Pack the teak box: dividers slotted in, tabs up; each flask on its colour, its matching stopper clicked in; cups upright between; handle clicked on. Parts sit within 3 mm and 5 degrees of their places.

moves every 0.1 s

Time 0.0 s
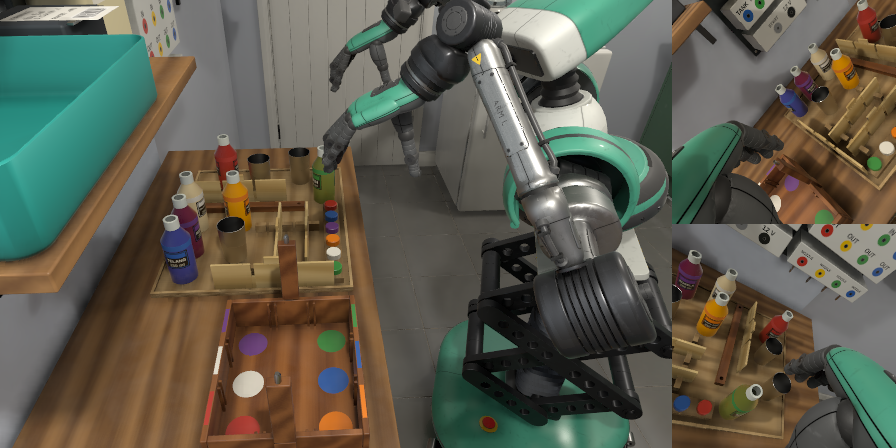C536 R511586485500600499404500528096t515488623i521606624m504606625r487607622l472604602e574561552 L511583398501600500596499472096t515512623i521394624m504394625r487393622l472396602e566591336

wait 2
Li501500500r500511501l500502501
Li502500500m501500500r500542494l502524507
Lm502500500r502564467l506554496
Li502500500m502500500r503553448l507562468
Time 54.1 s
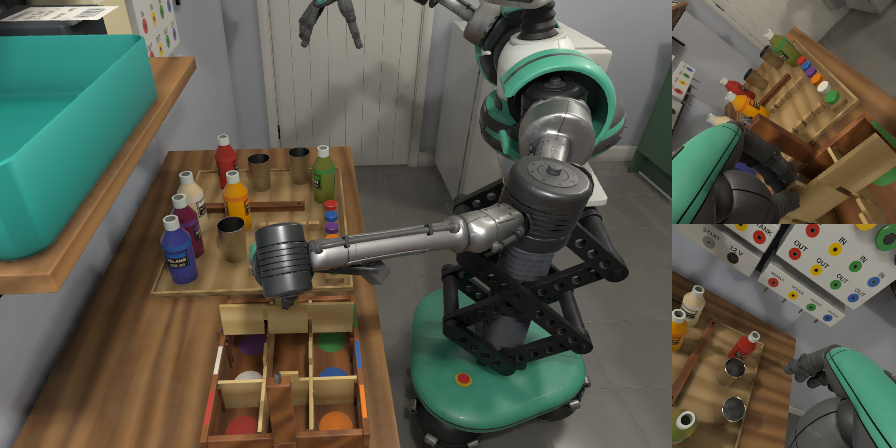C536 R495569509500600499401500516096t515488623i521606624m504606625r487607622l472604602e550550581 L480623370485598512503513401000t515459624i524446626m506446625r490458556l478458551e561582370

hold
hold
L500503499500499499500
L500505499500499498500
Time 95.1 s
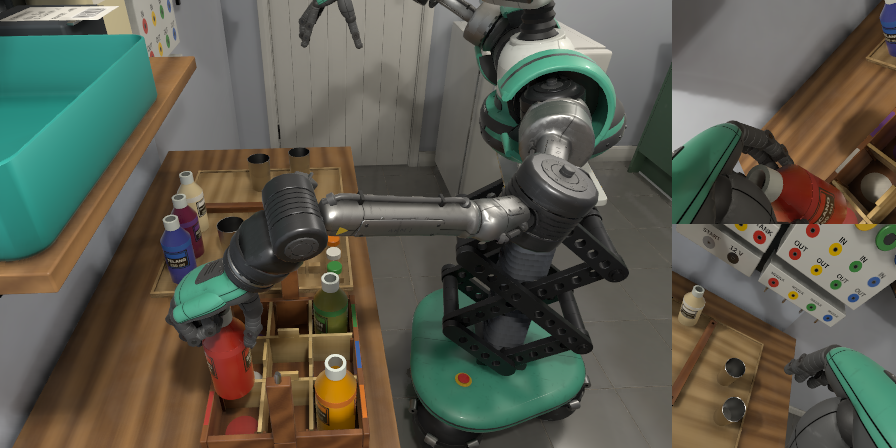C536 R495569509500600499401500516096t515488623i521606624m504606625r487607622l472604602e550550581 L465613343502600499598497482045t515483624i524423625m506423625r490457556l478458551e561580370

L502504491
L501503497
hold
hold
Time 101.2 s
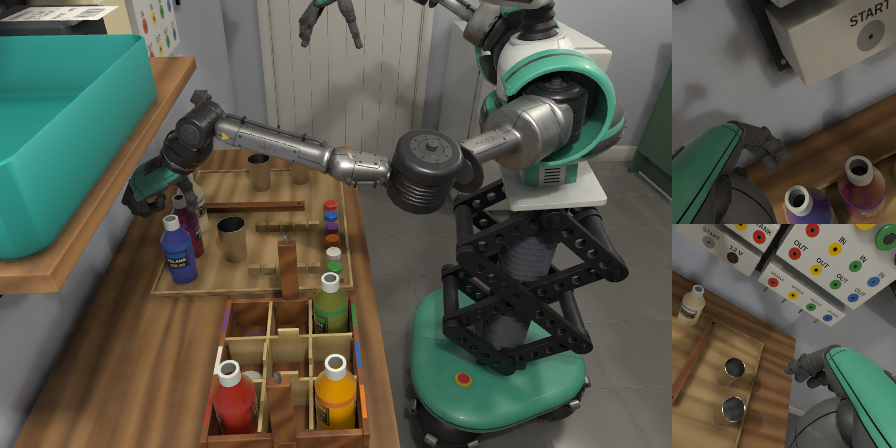C536 R495569509500600499401500516096t515488623i521606624m504606625r487607622l472604602e550550581 L422619423500597525600499506066t515494624i523413625m506413625r490460566l478461560e529585396

hold
hold
hold
L500507501t500497500i500503500m500503500
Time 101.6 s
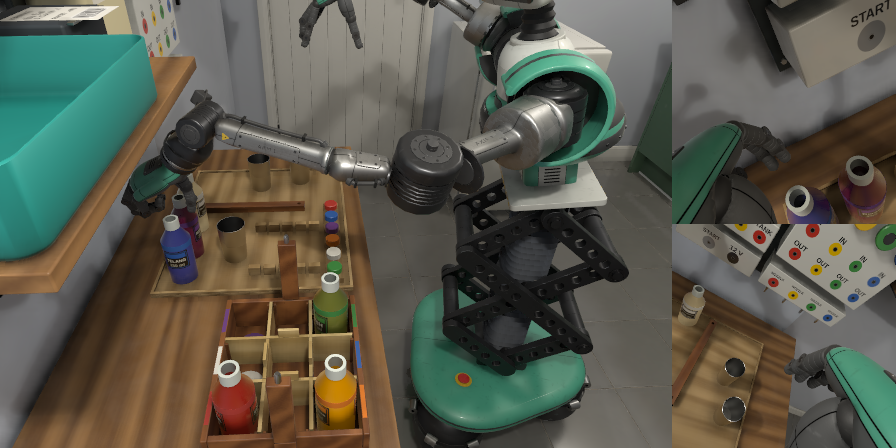C536 R495569509500600499401500516096t515488623i521606624m504606625r487607622l472604602e550550581 L422619423500597525600499506066t515494624i523413625m506413625r490460566l478461560e529585396

L500515501t500495500m500502500r500500499
L500522501499500500500t500487500i500507501m500506500r500499498l501500498e501505499
L500526500t500497500i500502500m500501500r500499500l501500500e501506499
L500526500t500502500r500500501
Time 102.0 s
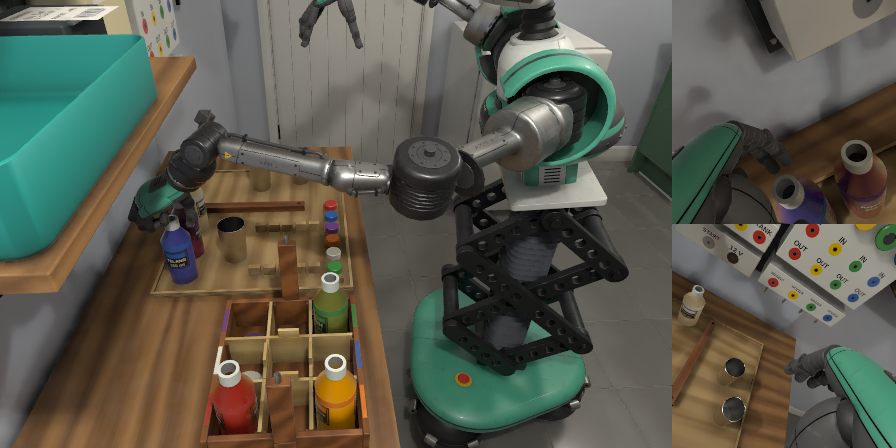C536 R495569509500600499401500516096t515488623i521606624m504606625r487607622l472604602e550550581 L422628424500597524600499505053t515485624i523418626m506417625r490460565l479461559e530587396

L500525499t499500500i500502500m500502500l500500501
L500520500t500496500i500505500m500505500
L500515500t500495500
L500507500t500496500i500505500m500505500
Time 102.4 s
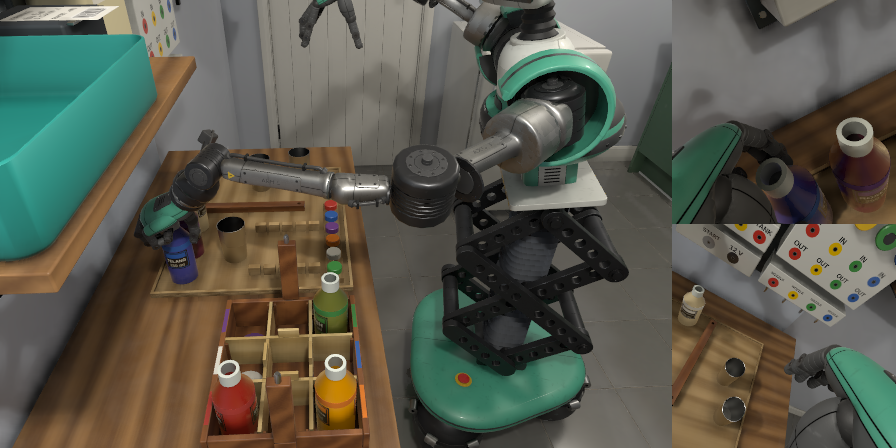C536 R495569509500600499401500516096t515488623i521606624m504606625r487607622l472604602e550550581 L422637423500597524600499505050t515486624i524421625m506420625r490460566l479461560e530591396

Lt500501500i500499500m500505500
Lt500496500i500502500m500501500
Lt501485498i499507499m500505499r500500498l500500498
Lt502475495i499512498m500509497r500500497
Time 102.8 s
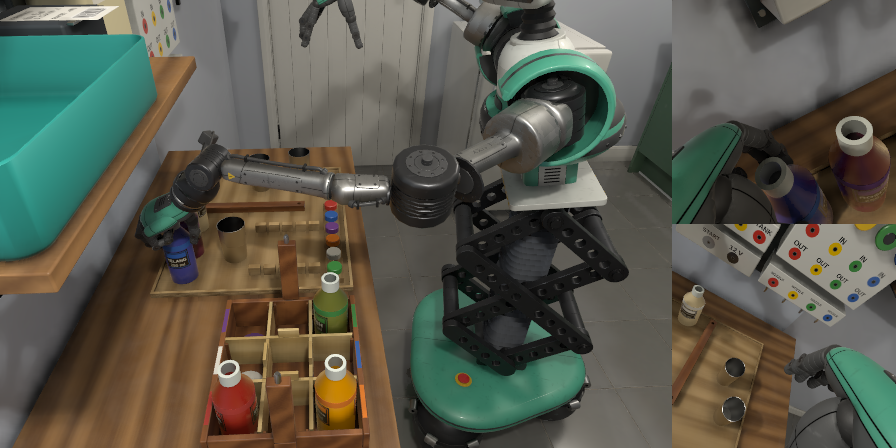C536 R495569509500600499401500516096t515488623i521606624m504606625r487607622l472604602e550550581 L422637423500597524600499505048t515485624i523421625m506422625r490460565l479461559e530591396

Lt502473494i499512498m500511497l501500497
Lt502473494i499514498m500513497r500500497
L500500500i499514498r500500497l501499497
L500499500
L502491498r500500497l500500498
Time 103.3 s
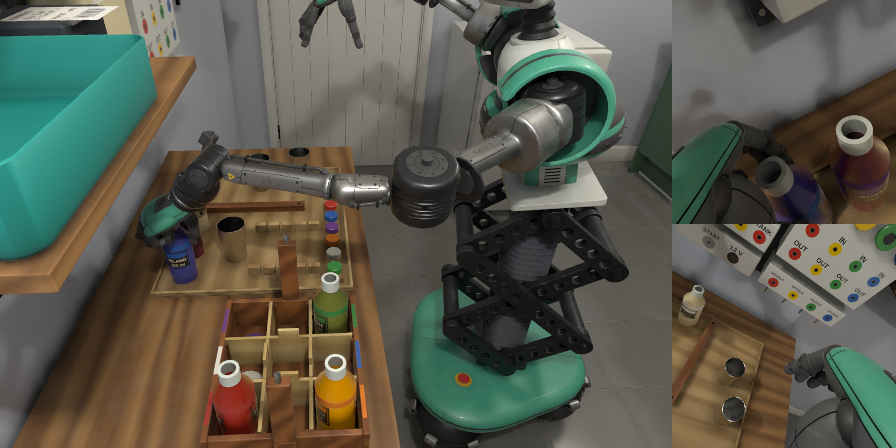C536 R495569509500600499401500516096t515488623i521606624m504606625r487607622l472604602e550550581 L422637423500597524600499505046t515483624i524422625m506423625r491460562l479460556e530591396

L504482495r500500497l500500498
L508473490
L515470484r500499497l500499498
L523470477
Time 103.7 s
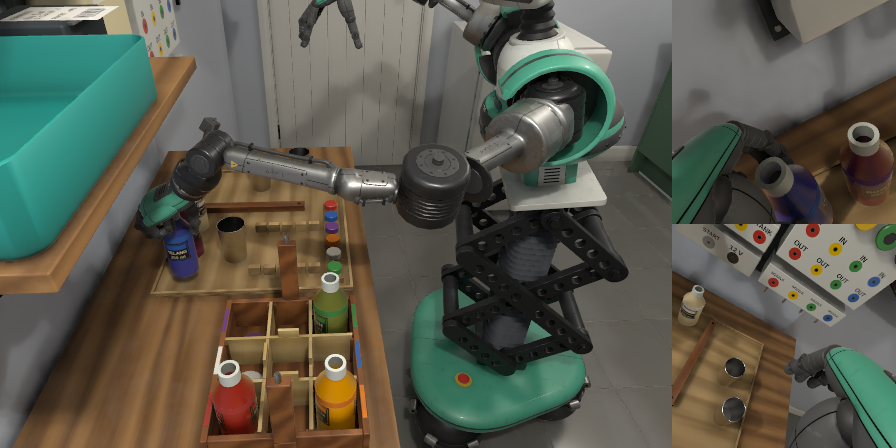C536 R495569509500600499401500516096t515488623i521606624m504606625r487607622l472604602e550550581 L426628419500597524600499506046t515484624i524423625m506423625r491460558l479460553e533588391

L530474470500498500500
L534479466500494500500r499499499l500499499
L536482465500490500500e536488468
L537483465500487499500
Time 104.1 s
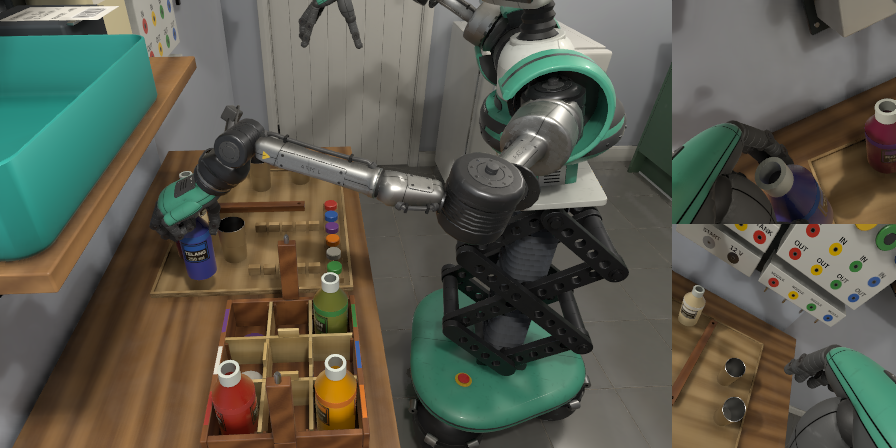C536 R495569509500600499401500516096t515488623i521606624m504606625r487607622l472604602e550550581 L439619406497597523599500514046t515484624i524423625m506423625r490459557l479459552e547584377

L538484465501485499500r500498499
L537484464501484499500
L536483464500484500500
L537482464500483500500
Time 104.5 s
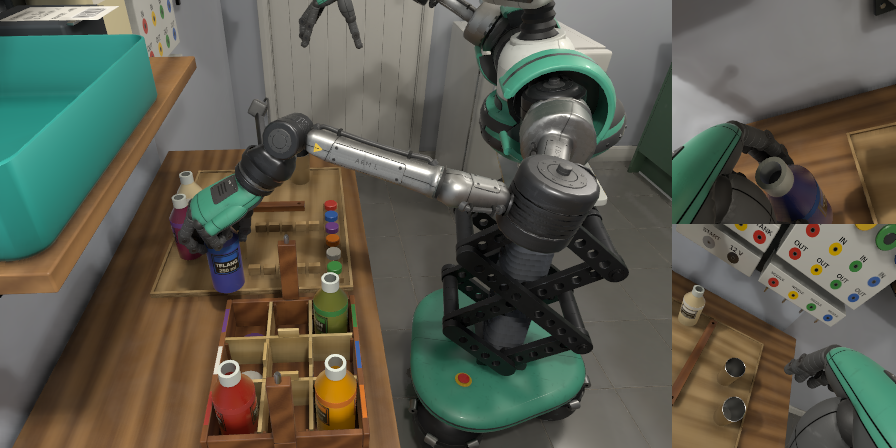C536 R495569509500600499401500516096t515488623i521606624m504606625r487607622l472604602e550550581 L453614393492597523594499534046t515484624i524423625m506423625r490457556l478458551e565581368

L537483465500483499500
L538484466500483499500
L540487467500484499500
L542492468500485499500
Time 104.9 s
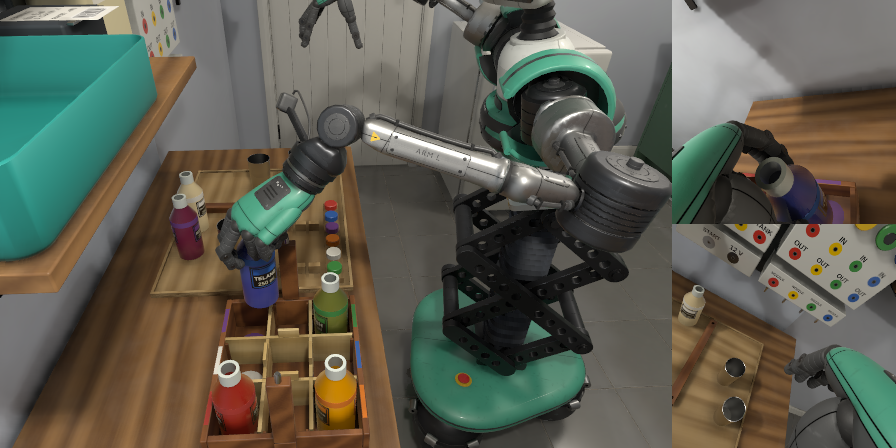C536 R495569509500600499401500516096t515488623i521606624m504606625r487607622l472604602e550550581 L472607376487597520581499559046t515484624i524423625m506423625r490457556l478458551e581577364

L543496470501487500500e543494498
L543501472500490500500e545498500
L540506475500493499500
L533509480500496499500
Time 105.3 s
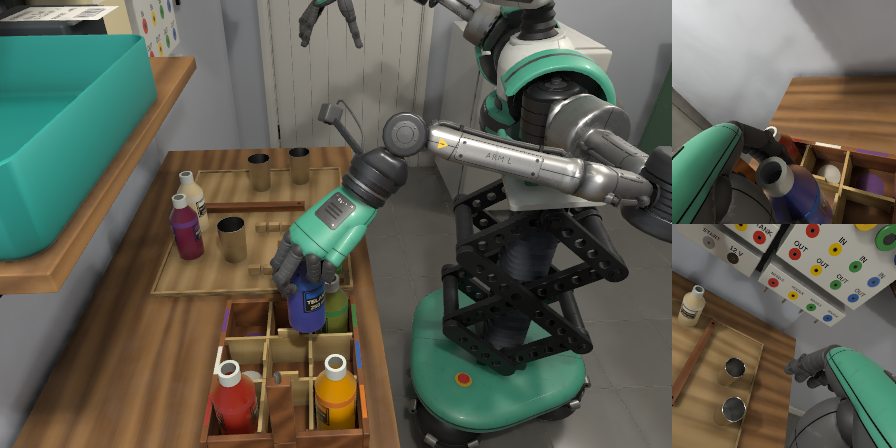C536 R495569509500600499401500516096t515488623i521606624m504606625r487607622l472604602e550550581 L490607365483597518571499571046t515484624i524423625m506423625r490457556l478458551e600575365

L525514486
L514515492
L507515496
L502509499
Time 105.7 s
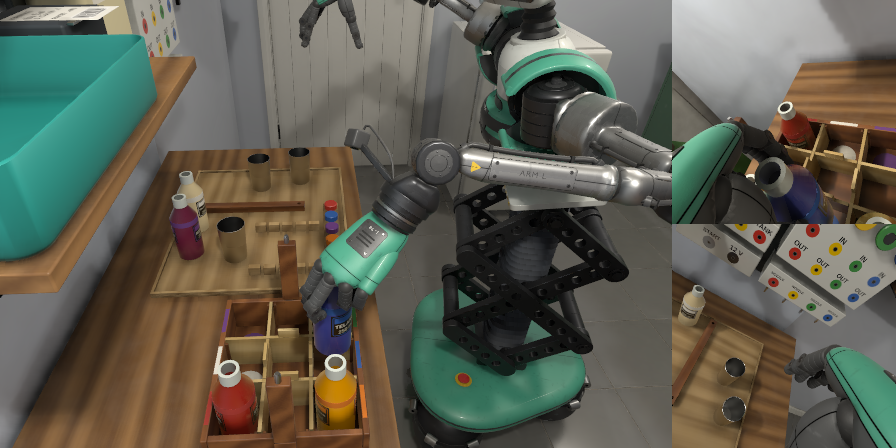C536 R495569509500600499401500516096t515488623i521606624m504606625r487607622l472604602e550550581 L497613361484597518570499571046t515484624i524423625m506423625r490457556l478458551e609574367

L501502500
hold
hold
L500505500
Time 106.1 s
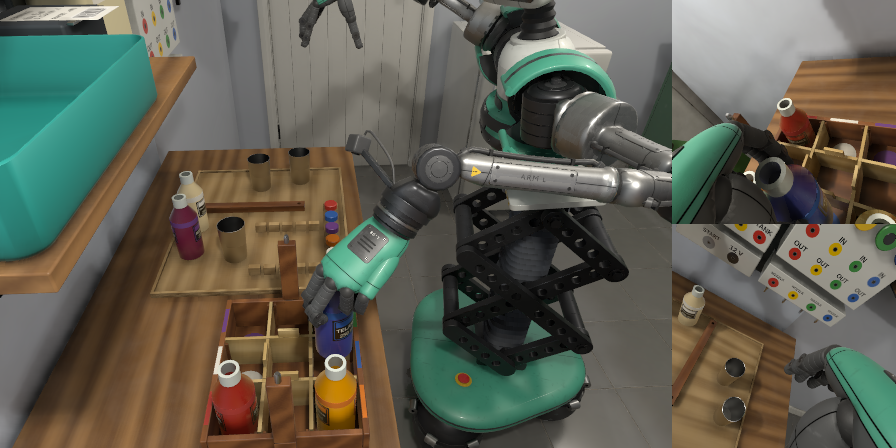C536 R495569509500600499401500516096t515488623i521606624m504606625r487607622l472604602e550550581 L498615361484597517570499571046t515484624i524423625m506423625r490457556l478458551e609574367

L500512500
L500519501
L500522501
L500524501
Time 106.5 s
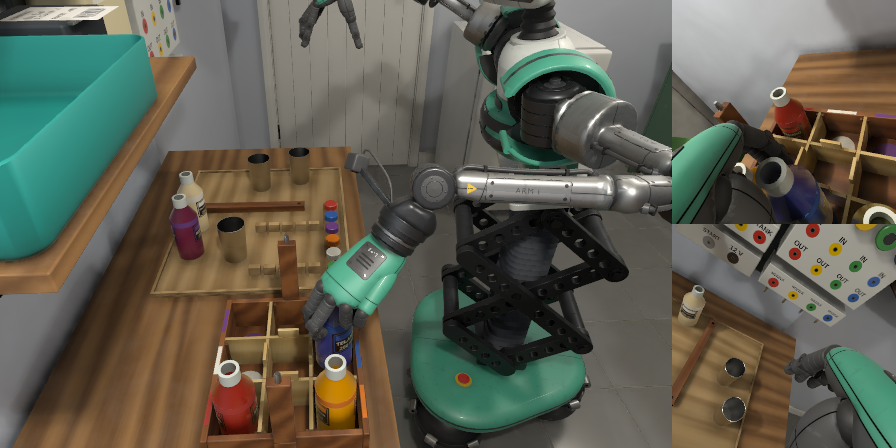C536 R495569509500600499401500516096t515488623i521606624m504606625r487607622l472604602e550550581 L498621361484597518570499571046t515484624i524423625m506423625r490457556l478458551e609574367

L500524500
L500521500
L500517500
L501513501e499503500
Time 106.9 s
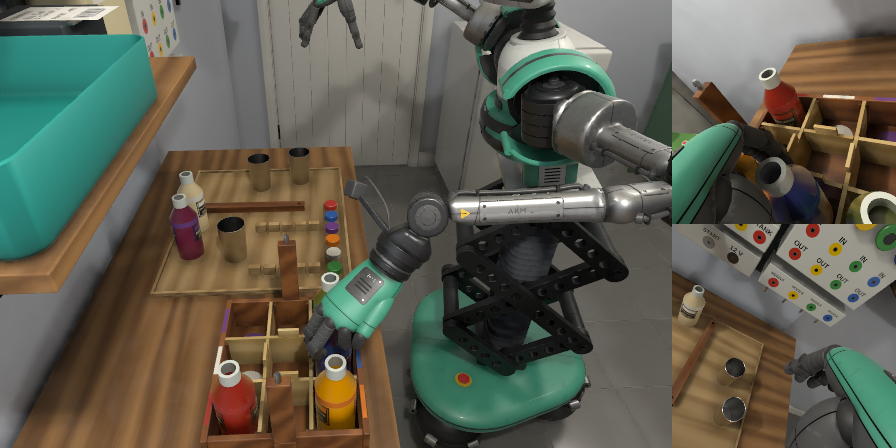C536 R495569509500600499401500516096t515488623i521606624m504606625r487607622l472604602e550550581 L497632361484597518570499571046t515484624i524423625m506423625r490457556l478458551e608573367

L501510501t502480496i499510499m500509498e500503500
Lt501493499i500503499m500503499e500501500
Lt500501500i500499500m500499500
Lt500501500i500499500m500499500
